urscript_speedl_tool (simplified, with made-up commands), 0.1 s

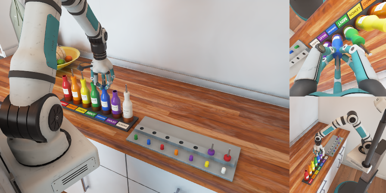R -208 598 971, 0 100 0, 46 0 89, 23, tips 0 -20 146, 19 -6 146, 11 15 146, -11 15 146, -19 -6 146. Base. Camera 774, -1 57 82, 100 1 0

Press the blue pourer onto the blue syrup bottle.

speedl(in_tool([0.000, 0.000, 0.000, 0.00, 0.00, 0.00]), a=5)
rq_move(217)
set_thumb([0.000, 0.000, 0.000])
set_index([0.000, 0.000, 0.000])
set_middle([0.000, 0.000, 0.000])
set_ring([0.000, 0.000, 0.000])
set_little([0.000, 0.000, 0.000])
set_base([0.000, 0.000, 0.00])
